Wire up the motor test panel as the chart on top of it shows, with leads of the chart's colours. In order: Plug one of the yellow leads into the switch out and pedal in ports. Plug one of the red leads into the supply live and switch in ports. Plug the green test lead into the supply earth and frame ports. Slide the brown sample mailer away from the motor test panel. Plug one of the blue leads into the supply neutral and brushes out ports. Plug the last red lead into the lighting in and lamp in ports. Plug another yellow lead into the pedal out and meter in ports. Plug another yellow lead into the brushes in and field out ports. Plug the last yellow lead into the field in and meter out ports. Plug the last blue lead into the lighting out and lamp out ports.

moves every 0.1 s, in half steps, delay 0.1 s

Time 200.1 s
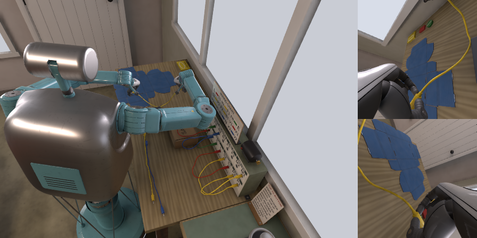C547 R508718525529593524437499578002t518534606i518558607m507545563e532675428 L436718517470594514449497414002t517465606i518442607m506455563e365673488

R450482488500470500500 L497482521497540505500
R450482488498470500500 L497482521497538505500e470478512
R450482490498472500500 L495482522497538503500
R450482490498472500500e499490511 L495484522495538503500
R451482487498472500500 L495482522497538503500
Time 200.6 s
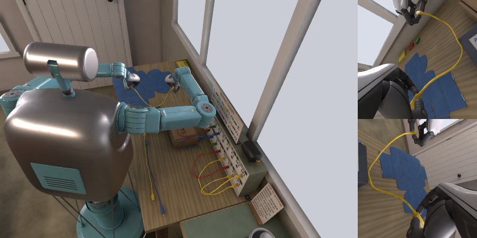C547 R496714523523593530421500561002t518534606i518558607m507545563e531674430 L435714522473594521424492435002t517465606i518442607m506455563e357668491

R451482487498472500500 L495482522497540505500
R451482487500470502500t499503499 L495482522497540505500t501497499
R452482489500470500500 L495482522497538503500t501495498i501505497
R452482489498472500500 L495482522497538503500t501494497i501506497
R450482488498472500500 L495482522497540505500t501493496i501507496
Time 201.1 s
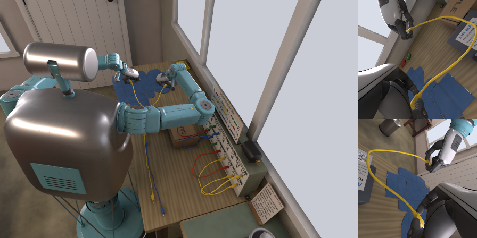C547 R483709519514593534407500538002t517534606i518558607m507545563e530674433 L434709528478594527407488466002t517466606i519443607m506455563e352665492

R450482488500472500500 L493482522497540505500t501492496i502508496
R452482489500472500500 L495482522497540505500t501491496i502509495
R454482491498472500500 L495482522497538505500t501490496
R461484491498476500500 L497484519497536503500t501489495i501510494
R469488493500482500500 L496486516499528502500
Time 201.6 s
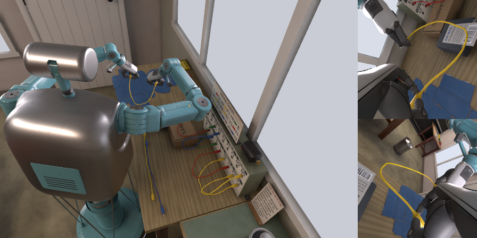C547 R470704516505593536401500514002t517534606i518558607m507545563e526674439 L433704534485594530401484501001t517465606i518443607m506455563e352663492

R480492495500488500500 L498492509499520502500
L499496504t502491496i502509495
Lt501494498i501506497
Lt501496499i501505498
hold
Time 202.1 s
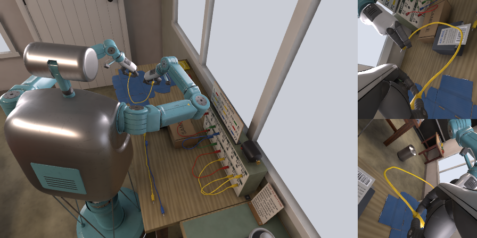C547 R468703516503593536400500508002t517534606i518558607m507545563e525674441 L433703535487594531402483510002t517466606i519443607m506455563e354662492

hold
B500500496
B500500489
B500500481
B500500472
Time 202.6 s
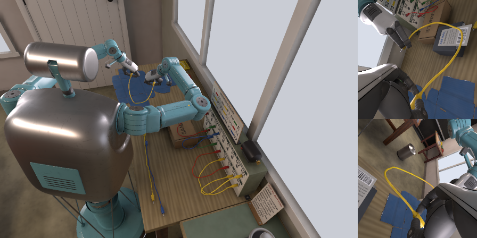C547 R473703513505593536401500513002t517534606i518558607m507545563e527674437 L438703534488594532402483514002t517466606i519443607m506455563e357662494

B500500463
B500500455
B500500448
B500500441
B500500435
